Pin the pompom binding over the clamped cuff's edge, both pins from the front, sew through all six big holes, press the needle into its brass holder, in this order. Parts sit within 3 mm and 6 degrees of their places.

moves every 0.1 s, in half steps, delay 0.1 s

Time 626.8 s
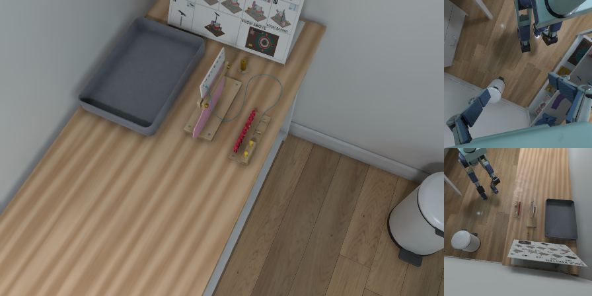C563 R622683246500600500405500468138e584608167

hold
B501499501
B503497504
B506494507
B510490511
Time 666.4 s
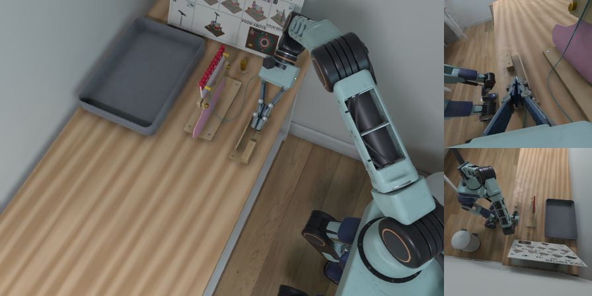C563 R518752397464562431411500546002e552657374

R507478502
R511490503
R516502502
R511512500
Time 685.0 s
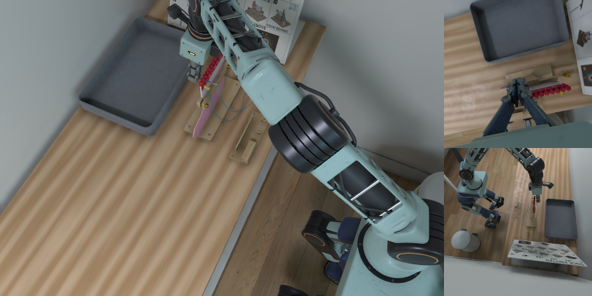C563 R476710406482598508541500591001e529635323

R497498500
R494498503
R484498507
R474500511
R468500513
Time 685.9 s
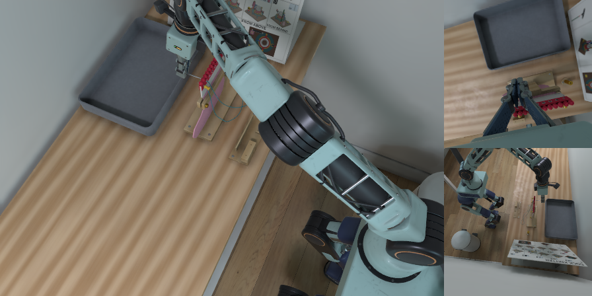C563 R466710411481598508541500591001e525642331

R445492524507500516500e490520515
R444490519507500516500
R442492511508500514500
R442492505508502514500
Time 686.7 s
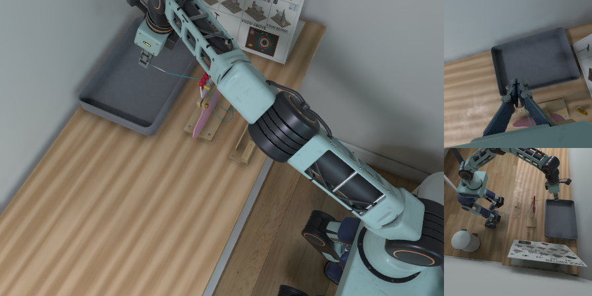C563 R441707415461591517542501591001e521648333

R441494484507500513500
R441496484507500513500
R441494484507500516500
R440494483507500516500
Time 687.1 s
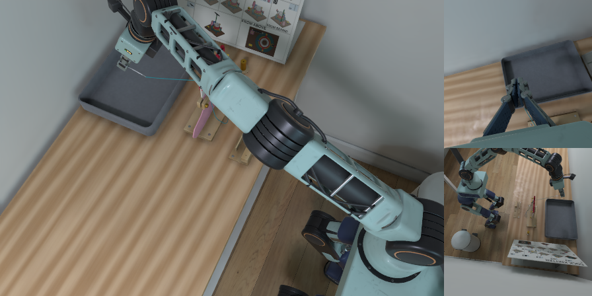C563 R428706411453586521541500591001e519650330

R441494484505500514500
R440494483507500513500
R441496484507500513500
R438494481507500516500
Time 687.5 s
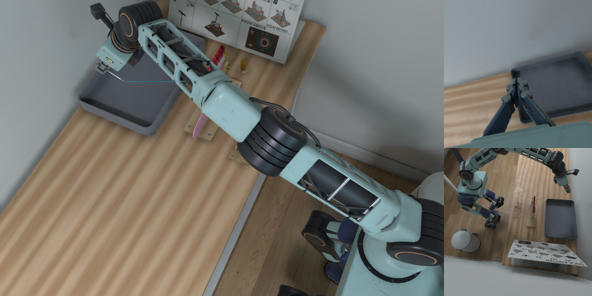C563 R415705408445580525541500591001e516653328

R438494484507500516500
R441494484508500514500
R440492483508500514500
R440494483505500514500
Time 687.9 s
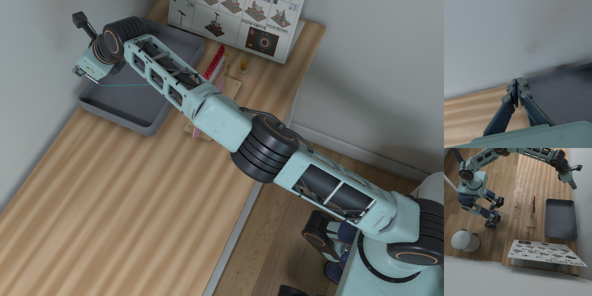C563 R402703404437572529542500591001e513658327

R441494484505500514500
R441496484505500514500
R440494483507500516500
R444494487507500513500
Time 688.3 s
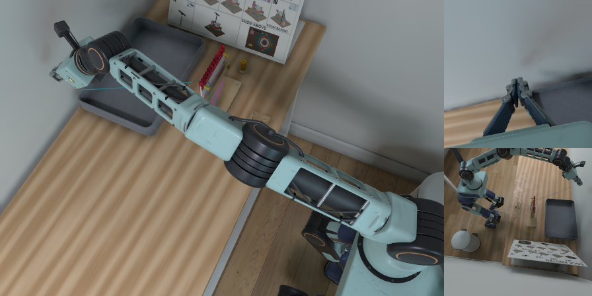C563 R389702400430564532542500591001e510665329

R454494489505498511500
R475498494
hold
hold
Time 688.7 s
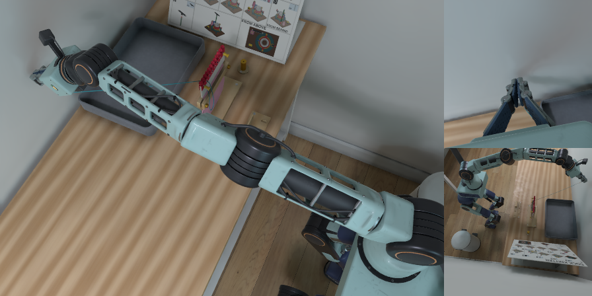C563 R381702398426558533541500591001e509671332

hold
R500500500
hold
hold
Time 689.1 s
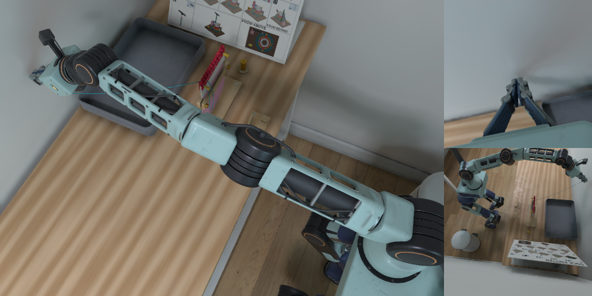C563 R381701398426558533541500591001e509671332

hold
hold
R520502506499500496500
R542504515496500490500
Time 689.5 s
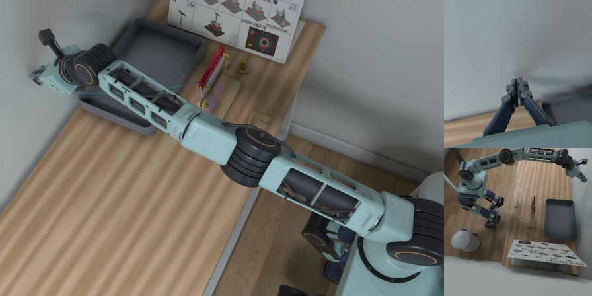C563 R382702398426559533541500591001e509669331

R570502522492500486500
R591508530491502481500e518442481
R600508530489500477500e522454488
R600510530491500476500e520462503
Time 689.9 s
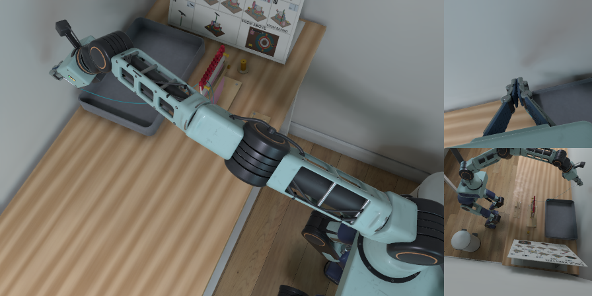C563 R398703404433568530541501591001e513658327

R599510533491500476500
R604510534488500476500
R604508534488500476500
R602510536488502476500
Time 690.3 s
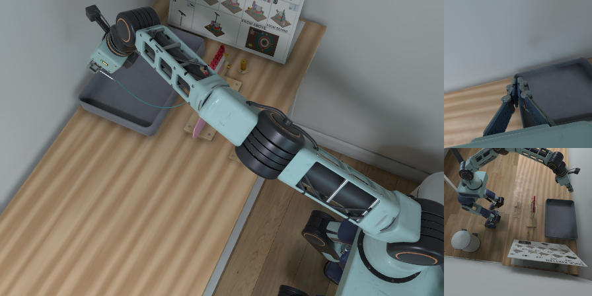C563 R419705410445580524541501591001e518651330

R602508533491500476500
R602508533491500476500
R602508527489500474500
R599512517488500476500
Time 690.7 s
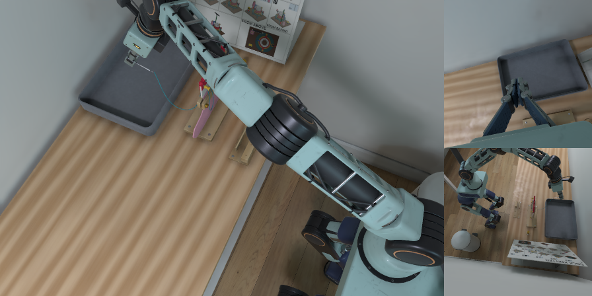C563 R441706417460590518541500591001e522647335

R597512504489502474500
R595512493489500474500e504492499
R575512484489500477500
R552510482492500483500
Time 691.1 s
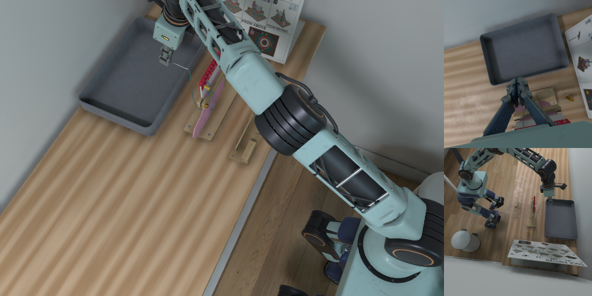C563 R462709417476596511541500591001e524645335

R527504488
R509500497499500496500
hold
R499502501
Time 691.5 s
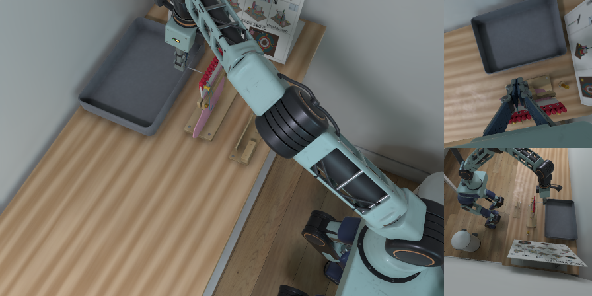C563 R467710415482598508541500591001e524645335

hold
hold
hold
hold
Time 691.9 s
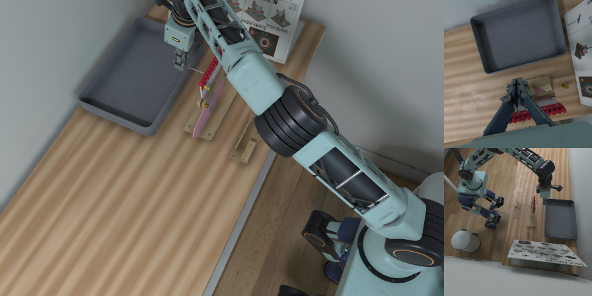C563 R467710415482598508541500591001e524645335

hold
hold
hold
hold
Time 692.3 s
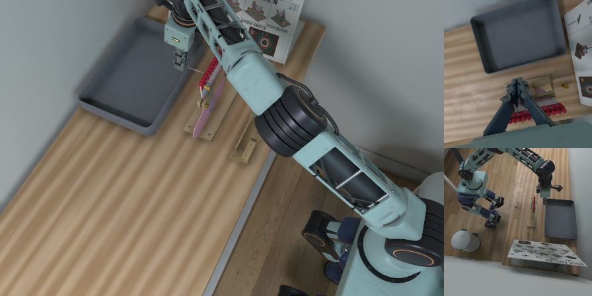C563 R467710415482598508541500591001e524645335

hold
hold
hold
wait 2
R506500495
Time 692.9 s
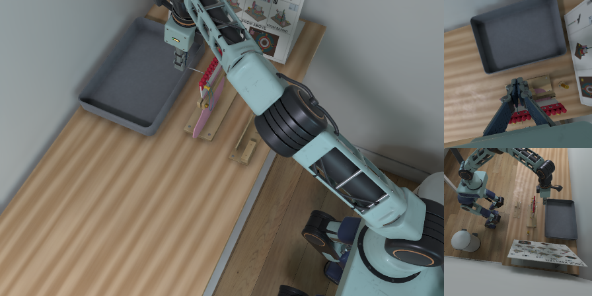C563 R467710415482598508541500591001e524645335

R512500492
R512498492
R510500496
R507502496501500499500
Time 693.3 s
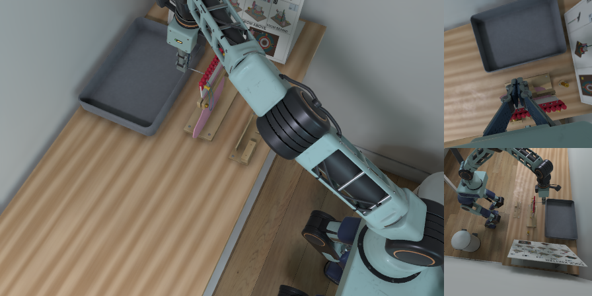C563 R469710414482598508541501591001e525642332

R507500496
R507498496
R509500497
hold
